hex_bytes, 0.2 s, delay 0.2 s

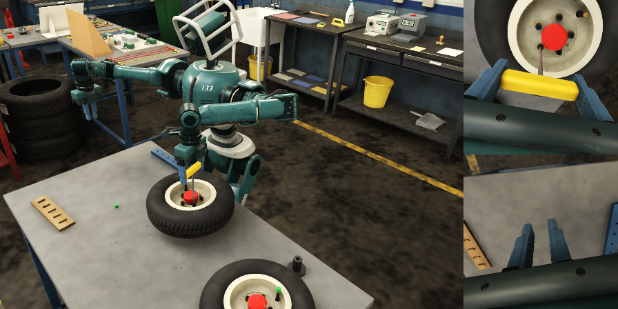R -577 679 1394, 0 100 -1, 65 0 76, 20. L -123 690 995, -1 100 0, 51 0 86, 84. Base. Camera 922, 0 53 85, 100 -1 0

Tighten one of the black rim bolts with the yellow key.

800800800800800800D2680180082A80080080051B800800800
